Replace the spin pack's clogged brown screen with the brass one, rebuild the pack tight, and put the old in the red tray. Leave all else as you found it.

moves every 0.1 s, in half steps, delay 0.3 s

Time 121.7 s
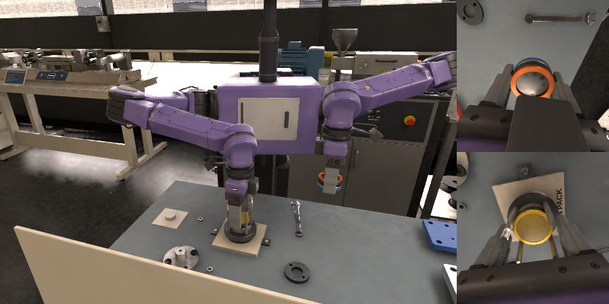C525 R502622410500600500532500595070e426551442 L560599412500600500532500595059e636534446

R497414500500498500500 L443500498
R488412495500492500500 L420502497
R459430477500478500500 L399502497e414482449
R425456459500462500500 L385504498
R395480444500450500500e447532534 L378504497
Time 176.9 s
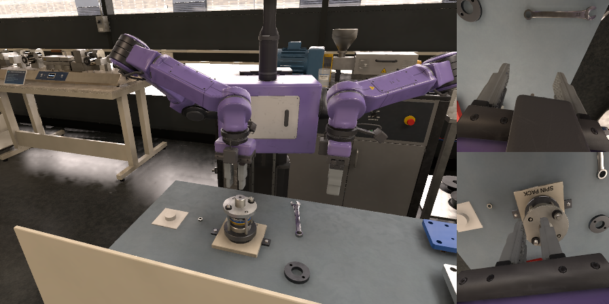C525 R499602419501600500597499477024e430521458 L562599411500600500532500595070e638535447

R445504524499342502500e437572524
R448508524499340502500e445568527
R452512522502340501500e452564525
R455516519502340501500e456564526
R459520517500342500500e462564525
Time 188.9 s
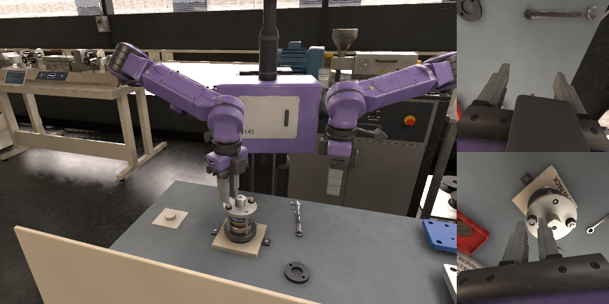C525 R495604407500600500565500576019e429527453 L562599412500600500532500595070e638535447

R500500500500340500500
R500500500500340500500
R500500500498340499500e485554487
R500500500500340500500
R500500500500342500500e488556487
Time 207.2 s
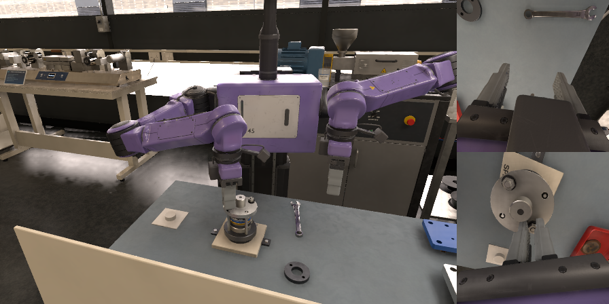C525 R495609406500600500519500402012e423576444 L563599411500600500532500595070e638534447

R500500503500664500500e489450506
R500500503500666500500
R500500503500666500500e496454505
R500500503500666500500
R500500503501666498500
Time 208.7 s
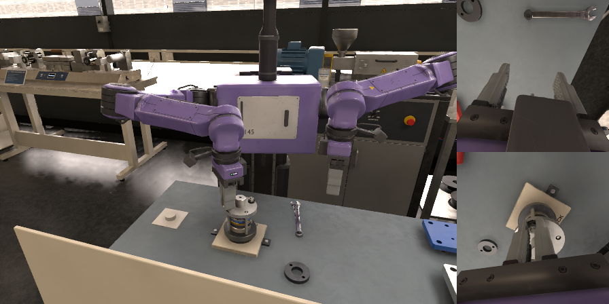C525 R494609406500600500476500597012e421548447 L562599411500600500532500595070e638535447

R504500501501666498500
R503500500500666500500e522446511
R503500500500666500500
R503500500500666500500e529446515
R503500500500666500500
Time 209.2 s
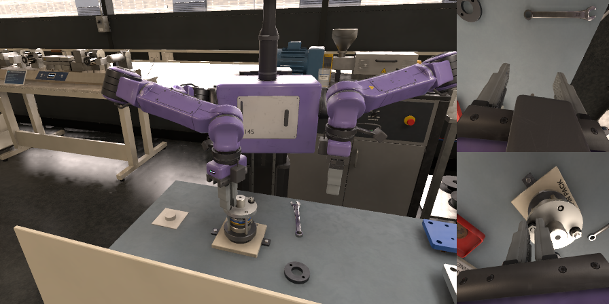C525 R494609407500600500584500555012e425535449 L562599412500600500532500595070e638535447

R503500500500666500500e537442519
R501500498500666500500
R500500500500666500500e545440521
R500500500500654500500
R500498500500612500500
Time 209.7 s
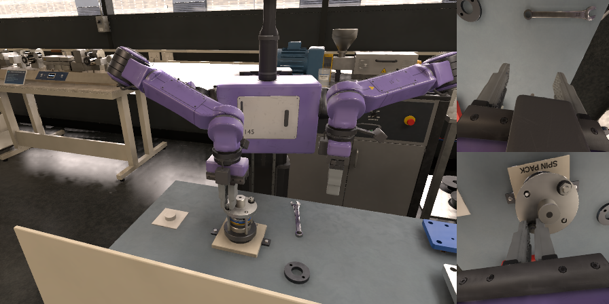C525 R495609407500600500591500459012e430526452 L562599412500600500532500595070e638535447

hold
hold
hold
hold
hold
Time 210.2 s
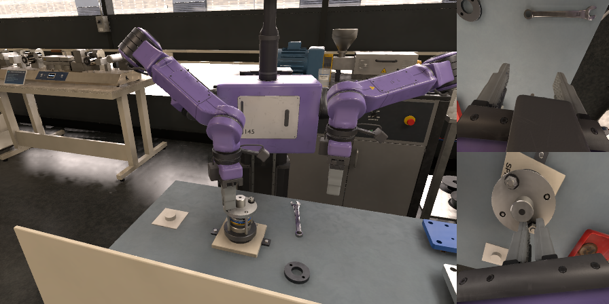C525 R495610406500600500523500403012e438517456 L563599411500600500532500595070e638535447

hold
hold
hold
R499496502
Re494504500
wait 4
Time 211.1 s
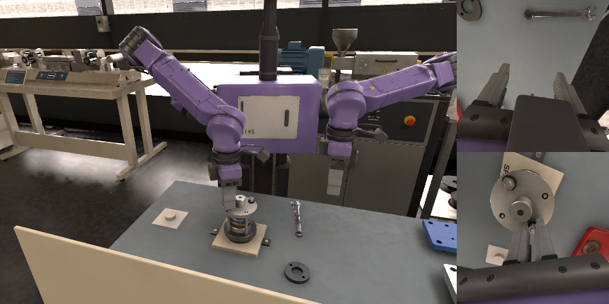C525 R495610406500600500521500402012e438516456 L563599411500600500532500595070e638535447

R499496502500502500510
R499496502500502500507
hold
hold
R502496501500484500500
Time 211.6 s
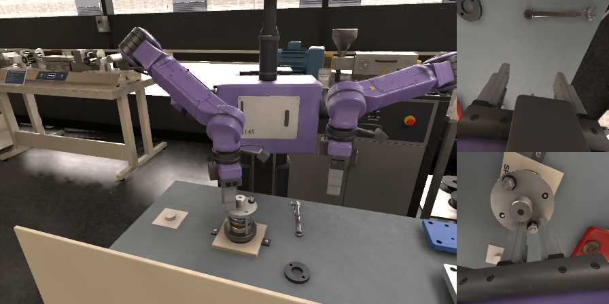C525 R495609406500600500520500402021e438517456 L562599411500600500532500595070e638535447

R502482501500440500500e479516497
R502468501500392500500e460532494
R500466500500358500500e451546489
R498474499500344500500e452554485
R498486499500342500500e458556482
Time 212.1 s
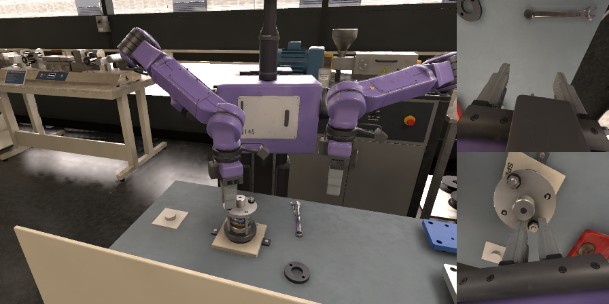C525 R495608407500600500534500406019e437517456 L563599411500600500532500595070e638535447

R498494499500342500500e463558479
R500498500500340500500
R500500500500340500500e472556481
R500500500500340500500
R500500500500340500500e478558483
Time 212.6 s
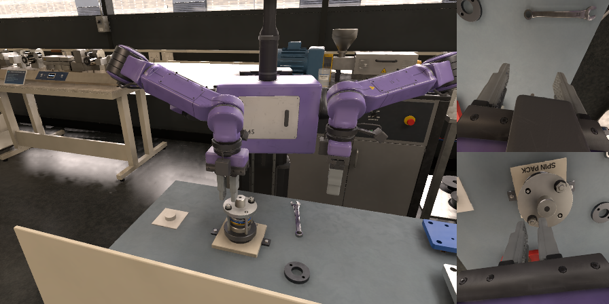C525 R495604407500600500598500482019e428527453 L562599411500600500532500595070e638535447

R500500500500342500500
R500500500500340500500e482556484
R500500500500342500500
R500500500500340500500e489554485
R500502500500340500500
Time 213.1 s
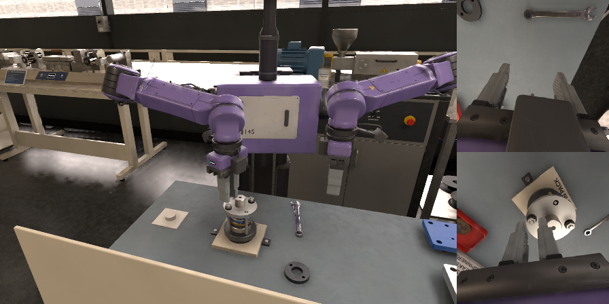C525 R495604407500600500562500579019e424538450 L562599412500600500532500595070e638535447

R500500500500340500500e492554488
R500500500498340499500
R500500500500340500500e492552491
R499500502500340500500
R500500500500342500500e498554490
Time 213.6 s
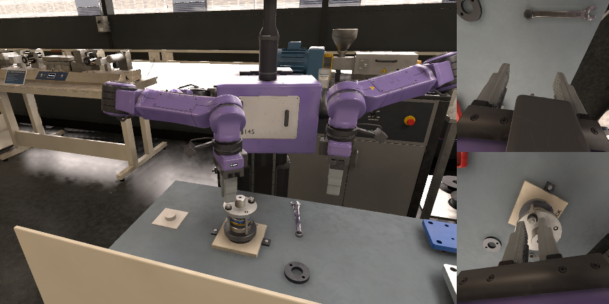C525 R495604407500600500459500591019e421548447 L562599412500600500532500595070e638535447

R500500500500342500500
R500502500500342500500
R500500500500340500500e505550491
R500500500500340500500
R502500501500340500500e508558491 Le500500500
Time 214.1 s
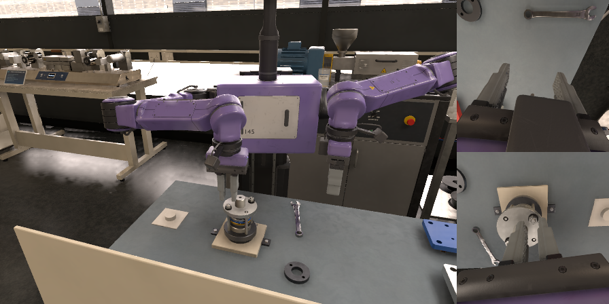C525 R495604407500600500400500508019e421558445 L562599412500600500532500595070e638535447

R500502500500340500500
R500506500500340500500e510564495
R500514500500348500500
R500528500500372500500
R500536500500402500500
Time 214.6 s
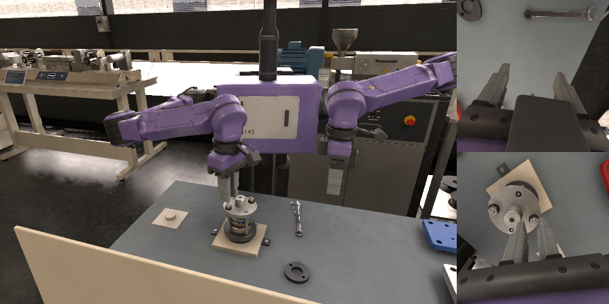C525 R495604407500600500447500415019e422568443 L562599411500600500532500595070e638535447

R500530500500442500500
hold
hold
R499502502500498500500
hold
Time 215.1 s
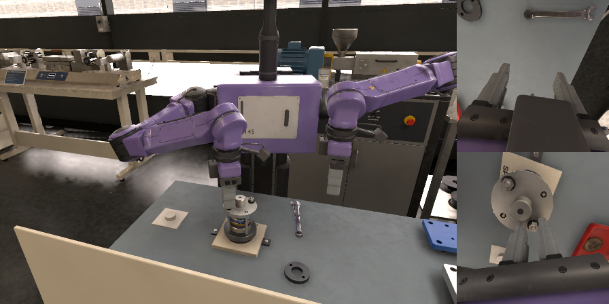C525 R495609407500600500518500402019e424579443 L562599411500600500532500595070e638535447

hold
R500500500500500500481
hold
hold
hold
R500500503500502500500
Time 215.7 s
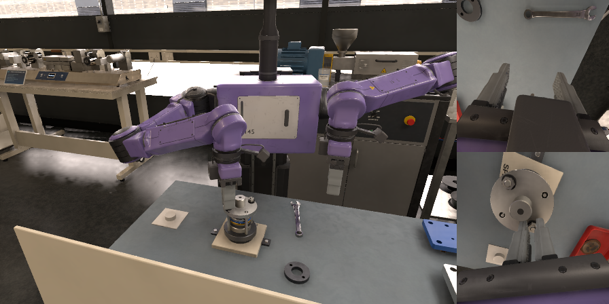C525 R495609406500600500520500402012e424580443 L562599411500600500532500595070e638535447

R500500503500536500500e501494498
R500500503500584500500
R500500503500630500500
R500500503500654500500e489450501
R500500503501664498500
R502500504501668498500
R502500504501668498500e492446503
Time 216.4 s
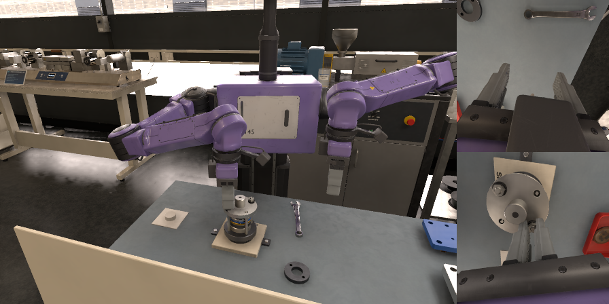C525 R495609406500600499488499401012e423577444 L562599411500600500532500595070e638535447

R502500504503668500500
R502500504503668500500e497452503
R502500504503668500500
R502500504502668501500e499452504
R502500504500668500500
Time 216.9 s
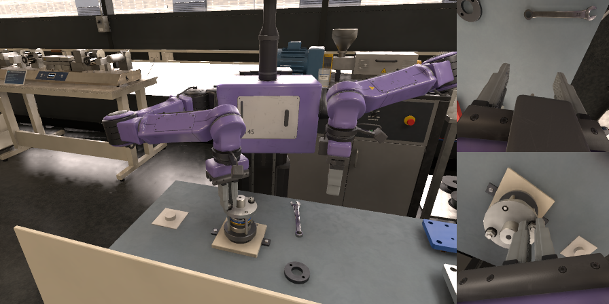C525 R494609406500600499406500466012e421567444 L562599411500600500532500595070e638535447

R502500504500668500500e499452507
R502500504501668498500
R502500504501668498500e505452507
R502500504501668498500
R503500503503668500500e506452508
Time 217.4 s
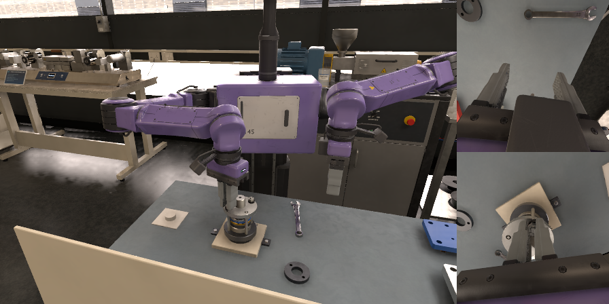C525 R494609406500600499429500570012e420557445 L562599411500600500532500595070e638535447

R503500503503668500500
R503500503501668498500e511452509
R503500503501668498500
R503500503500668500500e515450510
R503500503500668500500
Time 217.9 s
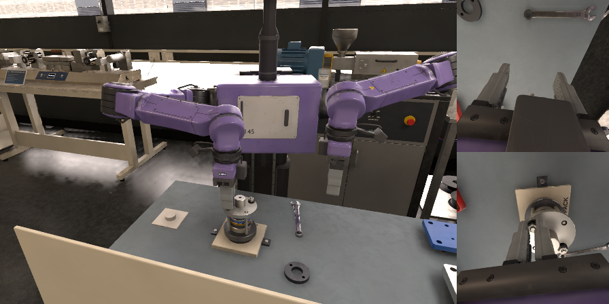C525 R494609406500600500543500590012e422545447 L562599412500600500532500595070e638535447

R503500503500668500500e518448513
R503500503501668498500
R502500501501668498500e527444515
R502500501501670498500e531440516
R502500501500670500500e535440517
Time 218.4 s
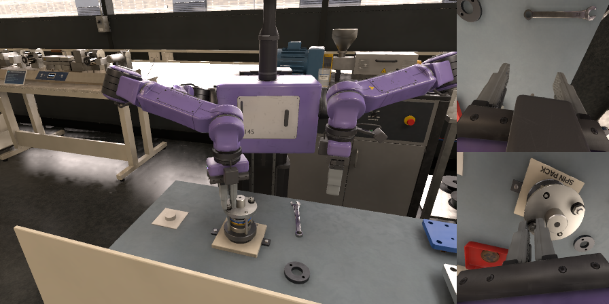C525 R494609406500600499599500512012e424537449 L562599411500600500532500595070e638535447

R502500501500668500500
R502500501500632500500
R502500501500584500500
hold
hold
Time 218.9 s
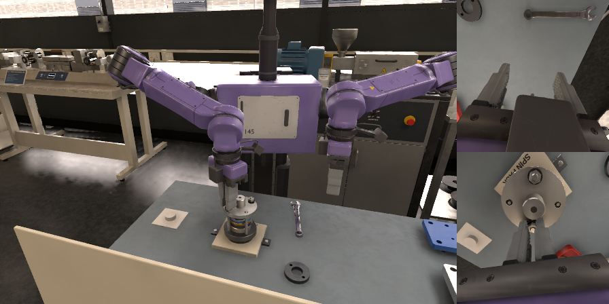C525 R495609406500600500545500410012e432523453 L562599411500600500532500595070e638535447

hold
hold
R500500503500502500518 L500500500500500500480
hold
hold
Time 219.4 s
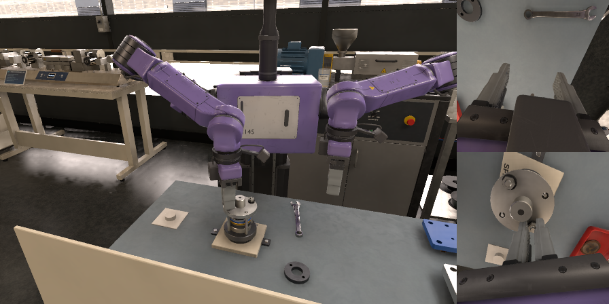C525 R495609406500600500521500402012e434521454 L562599411500600500532500595070e638535447

hold
R500494500 L497500503500504500500
R500480500 L492502512500516500500
R497460500500492500500 L483504525500536500500
R482440503500470500500 L472508542500562500500
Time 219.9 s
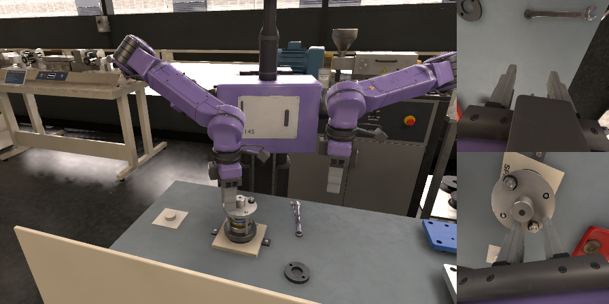C525 R495609407500600500520500402030e434521454 L562599411500600500532500595050e638535447

R457434507500440500500 L460514555500588500500
R417450516500406500500e410538546 L453524563500610500500e484524470
R383474523500380500500e382568557 L449538565500624500500e482536460
R361492525501364498500e373592567 L453558560500628500500e478550455
R350500526502358501500e381600577 L458576554502624501500e477558453
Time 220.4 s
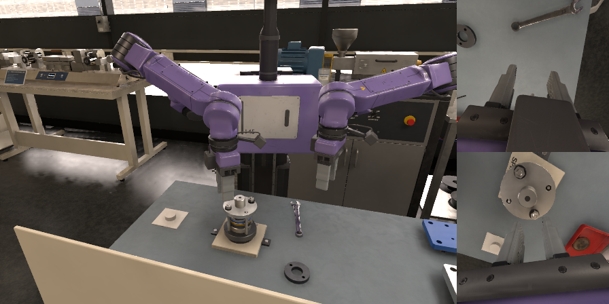C525 R490599408500600500544500410030e428521459 L557601419500600500568500573050e636536444

R350502526502358501500e395604584 L470588540502608501500e481564457
R352502528500358503500e411604590 L482588527502588501500e486564464
R352502528500358503500e429602592 L493574515499562502500e490554475
R350502529500356503500 L496554507499542502500e496540486
R350502529500356503500 L499530502e500522494
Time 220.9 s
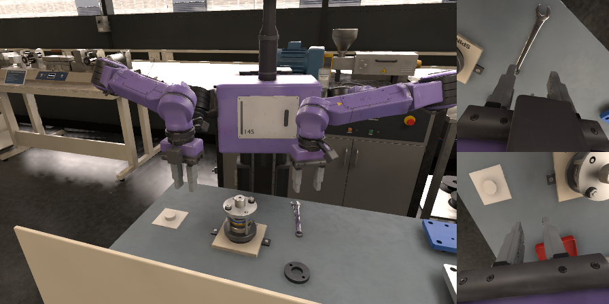C525 R465598412501600500596499472030e408536471 L550613428501600500600499508050e633544437

R352502528500358503500 L500514500500510500500e503512497
R360502527500366503500
R374502523502380501500
R399502518502404501500
R427502514502432501500
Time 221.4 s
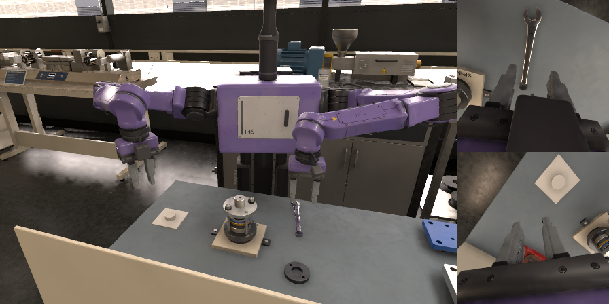C525 R436598417501600499578500563030e396555489 L549622429500600500599500484050e631552434

R458500509500460503500
R480500504
hold
hold
hold
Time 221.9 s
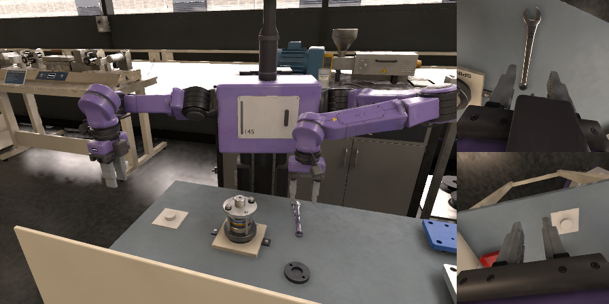C525 R419599421501600500533500594030e395564498 L549622429500600500599500484050e631552434

hold
hold
R501502498
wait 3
L496514502500500500480
L490530502
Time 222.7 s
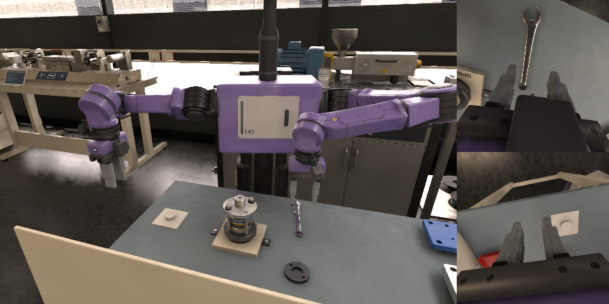C525 R419599420500600500532500595030e395564498 L549622429500600500599500484050e631552433

L487550502500502500500
L483562501
L486562501
L490556502
L496548502e497532492
L499540502
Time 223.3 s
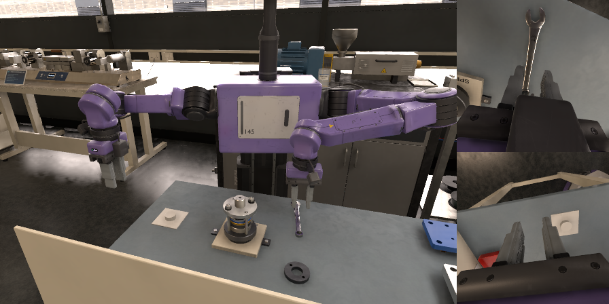C525 R419599420500600500532500595030e395564498 L547629430501600500599499483030e628556430

L500526500
L500514500
hold
hold
hold
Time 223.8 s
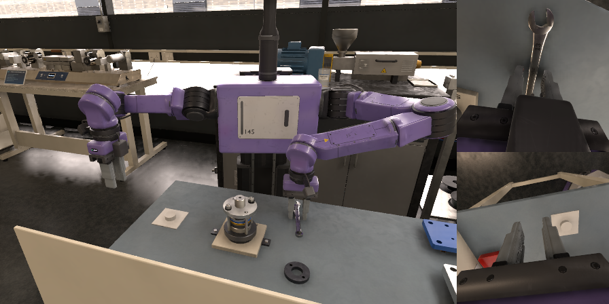C525 R419599420500600500532500595030e395564498 L546637430500600500599500483030e627560429

L500500500500502500470
hold
hold
hold
L502496501
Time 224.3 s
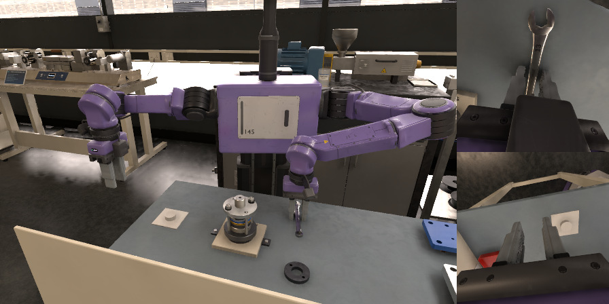C525 R419599420500600500532500595030e395564498 L546638430500600500598500482013e627561429

L500482500
L500462500
L500430500
L500400500e508446515
L500374500e513434522
L496362502500498500500e509428523
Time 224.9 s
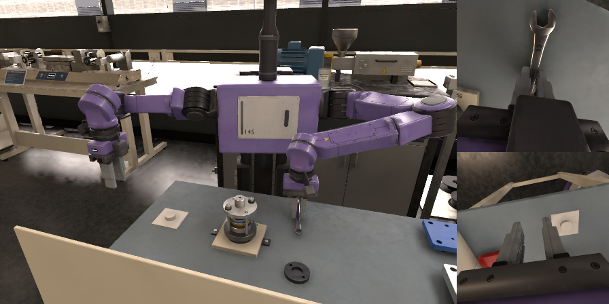C525 R419599420500600500532500595030e395564498 L546635430500600500598500482013e627559429

L485366505500488500500
L472382510501474498500
L467414514501442498500
L468446512501410498500e464430511
L470470511500386500500
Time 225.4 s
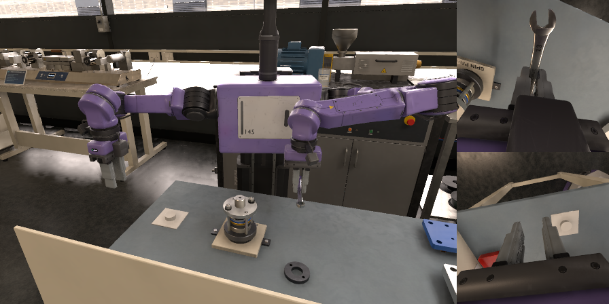C525 R419599420500600500532500595030e395564498 L544609430500600499599500487013e628543434

L471482509500376500500
L470488511500374500500e460436518
L467490511500372500500e458436521
L464494514500372500500e453438523
L461496514500372500500e447434528
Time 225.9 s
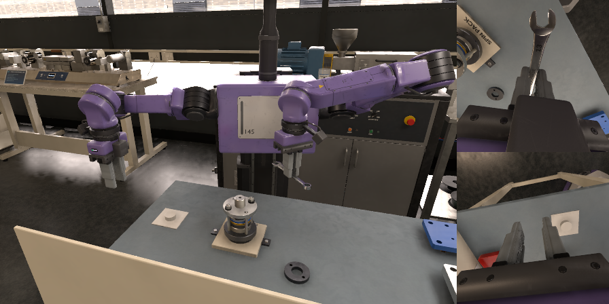C525 R419599420500600500532500595030e395564498 L539601432501600500588500547013e622532436

L461498514500372500500e441434534
L460498513500372500500e438434538
L458498514500372500500e434436543
L458498514500374500500e432440547
L458498514500374500500e429442552
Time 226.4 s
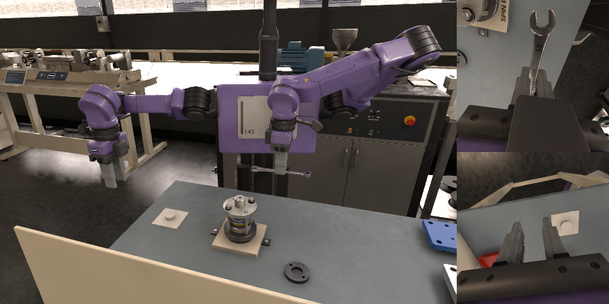C525 R419599420500600500532500595030e395564498 L532600435500600500522500598013e612519441

L461500514500374500500e430448556
L464502511499376502500e430454559
L468510509499384502500e434462554
L473528503499414502500e437480533
L479546497500446500500e442496508
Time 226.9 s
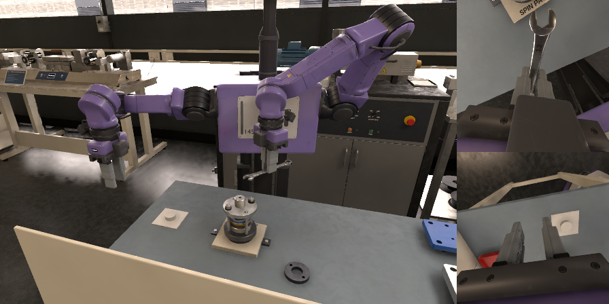C525 R419599420500600500532500595030e395564498 L523600438500600501440500580013e598507450

L485552487e455510488
L491542479
L496526480
hold
hold
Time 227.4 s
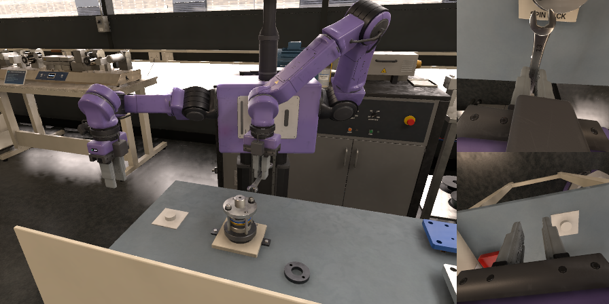C525 R419599420500600500532500595030e395564498 L519607438500600500410500543013e586503456

hold
hold
hold
L499500492
L499498483
L500500479500504500500
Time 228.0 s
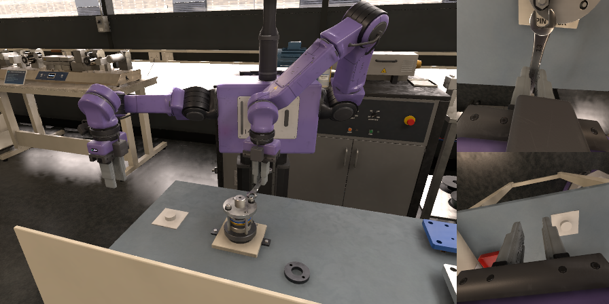C525 R419599420500600500532500595030e395564498 L518609436500600500410500543013e584505454

L503498479500508500500
L506500481500512500500
L507498485500514500500
L509500489500514500500
L508500491498514499500
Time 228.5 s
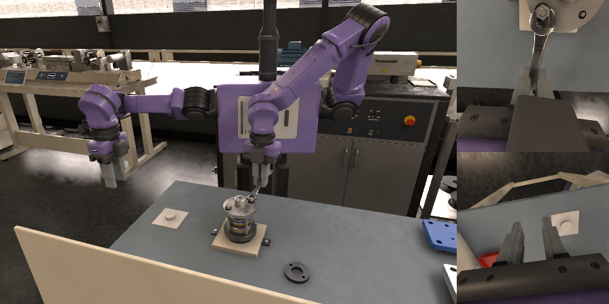C525 R419599420500600500532500595030e395564498 L518609433500600500411500545013e584506452

hold
L504500495498506499500
hold
hold
hold
